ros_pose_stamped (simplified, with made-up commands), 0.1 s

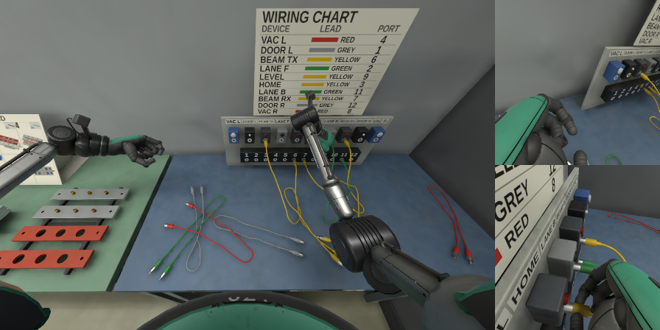R 611 -267 176, 51 2 -86, -13 -99 -10, 3, tips 16 33 107, 18 57 109, 6 45 63, -10 43 56, -22 42 50. L 482 290 216, -22 -73 -65, -97 24 5, 11, tips 17 -28 106, 17 -66 108, 6 -43 74, -10 -40 66, -22 -39 60. Base. Head 0 45. Camera 89 0 595, 70 0 -72, 0 -100 0
right_pose: {position: {x: 0.6114, y: -0.2670, z: 0.1761}, orientation: {x: -0.962, y: 0.079, z: -0.260, w: 0.031}}
right_gripper: {position: 0.0026}
right_thumb: {thumb_x: 0.0157, thumb_y: 0.0332, thumb_z: 0.1071}
right_index: {index_x: 0.0183, index_y: 0.0568, index_z: 0.1089}
right_middle: {middle_x: 0.0064, middle_y: 0.0446, middle_z: 0.0628}
right_ring: {ring_x: -0.0104, ring_y: 0.0433, ring_z: 0.0557}
right_little: {little_x: -0.0219, little_y: 0.0425, little_z: 0.0504}
left_pose: {position: {x: 0.4820, y: 0.2897, z: 0.2164}, orientation: {x: 0.568, y: -0.708, z: 0.240, w: 0.345}}
left_gripper: {position: 0.0111}
left_thumb: {thumb_x: 0.0172, thumb_y: -0.0285, thumb_z: 0.1065}
left_index: {index_x: 0.0174, index_y: -0.0657, index_z: 0.1076}
left_middle: {middle_x: 0.0064, middle_y: -0.0434, middle_z: 0.0741}
left_ring: {ring_x: -0.0099, ring_y: -0.0402, ring_z: 0.0660}
left_little: {little_x: -0.0218, little_y: -0.0391, little_z: 0.0595}
base: {forward: 0.0000, left: 0.0000, turn_left: 0.000}
head: {pan: -0.002, tilt: 0.784}

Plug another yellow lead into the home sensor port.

right_pose: {position: {x: 0.6109, y: -0.2668, z: 0.1764}, orientation: {x: -0.962, y: 0.079, z: -0.260, w: 0.031}}
right_gripper: {position: 0.0052}
right_thumb: {thumb_x: 0.0157, thumb_y: 0.0308, thumb_z: 0.1063}
right_index: {index_x: 0.0184, index_y: 0.0575, index_z: 0.1082}
right_middle: {middle_x: 0.0063, middle_y: 0.0453, middle_z: 0.0622}
right_ring: {ring_x: -0.0106, ring_y: 0.0427, ring_z: 0.0557}
right_little: {little_x: -0.0213, little_y: 0.0424, little_z: 0.0505}
left_pose: {position: {x: 0.4817, y: 0.2899, z: 0.2165}, orientation: {x: 0.568, y: -0.708, z: 0.240, w: 0.345}}
left_gripper: {position: 0.0114}
left_thumb: {thumb_x: 0.0174, thumb_y: -0.0279, thumb_z: 0.1064}
left_index: {index_x: 0.0172, index_y: -0.0658, index_z: 0.1076}
left_middle: {middle_x: 0.0064, middle_y: -0.0435, middle_z: 0.0742}
left_ring: {ring_x: -0.0099, ring_y: -0.0401, ring_z: 0.0660}
left_little: {little_x: -0.0216, little_y: -0.0391, little_z: 0.0597}
head: {pan: -0.001, tilt: 0.782}
